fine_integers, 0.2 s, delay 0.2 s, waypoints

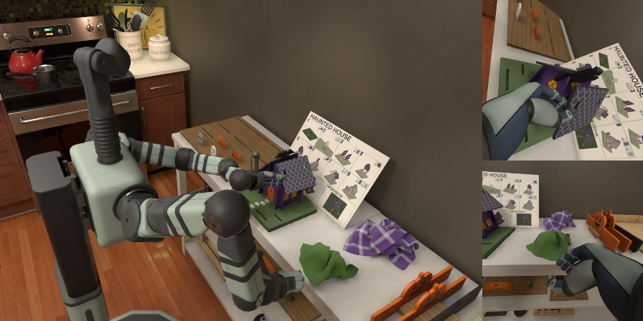R 401 -392 81, 30 64 -70, 91 -42 0, 28, tips 13 19 104, 18 59 106, 3 60 105, -10 60 102. L 602 -91 172, 93 -34 -13, -22 -79 57, 0, tips 14 -33 104, 18 -47 103, 3 -45 101, -10 -55 103. Base. Camera -113 -938 943, 45 71 -54, 85 -52 3
40057,-39227,8134,-21692,-13794,-9006,2799,1287,1904,10426,1758,5921,10578,311,6005,10508,-1038,6011,10244,60157,-9101,17187,19692,2546,15490,22,1449,-3340,10416,1791,-4725,10331,308,-4518,10090,-1030,-5471,10253,0,0,0

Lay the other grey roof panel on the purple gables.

40026,-39143,8119,-21665,-13754,-8991,2811,1273,1916,10426,1758,5927,10490,374,5998,10450,-1041,6005,10247,59993,-8490,16046,19731,2625,15444,0,1581,-5302,9555,1692,-3820,9942,444,-3861,9787,-1032,-5466,10256,-6,-75,4
